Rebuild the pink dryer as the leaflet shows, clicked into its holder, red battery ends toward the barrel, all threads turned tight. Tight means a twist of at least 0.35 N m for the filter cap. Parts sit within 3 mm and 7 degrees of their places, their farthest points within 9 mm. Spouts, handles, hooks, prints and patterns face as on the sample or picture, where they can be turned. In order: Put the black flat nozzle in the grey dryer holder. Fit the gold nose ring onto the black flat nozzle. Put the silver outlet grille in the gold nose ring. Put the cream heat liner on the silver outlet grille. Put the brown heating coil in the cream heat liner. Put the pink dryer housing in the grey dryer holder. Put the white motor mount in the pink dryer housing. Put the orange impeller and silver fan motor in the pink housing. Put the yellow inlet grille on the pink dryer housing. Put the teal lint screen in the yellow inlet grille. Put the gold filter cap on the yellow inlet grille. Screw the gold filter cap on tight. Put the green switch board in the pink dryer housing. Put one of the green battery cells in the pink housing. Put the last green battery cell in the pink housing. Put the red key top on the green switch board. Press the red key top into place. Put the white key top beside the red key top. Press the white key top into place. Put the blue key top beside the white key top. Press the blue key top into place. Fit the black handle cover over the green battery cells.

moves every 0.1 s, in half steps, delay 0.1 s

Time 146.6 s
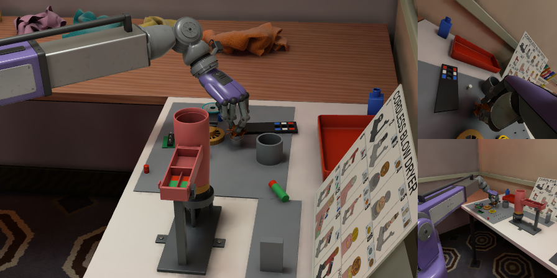C529 R508684598506600495575492435009t515537621i523561622m506562623r492529564l483531556e459636604

R499514498
R499502498
R499500498
R499500498
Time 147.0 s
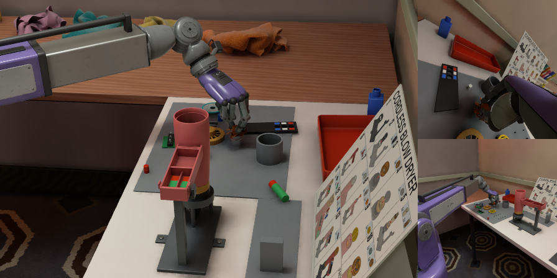C529 R508683598506600495575493435009t516538621i524561622m507563623r492529564l483531556e459636604

hold
hold
R498482497
R498464494
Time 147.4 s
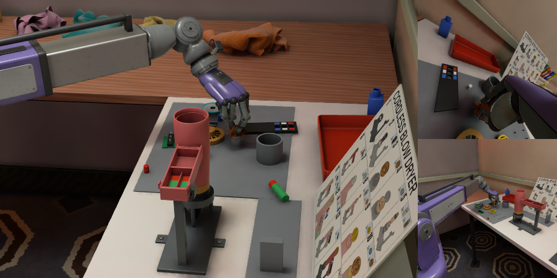C529 R508683598505600495575493435009t516538621i524561622m507563623r492529564l483531556e459635604

R498442479
R499430462
R499418443
R497412433
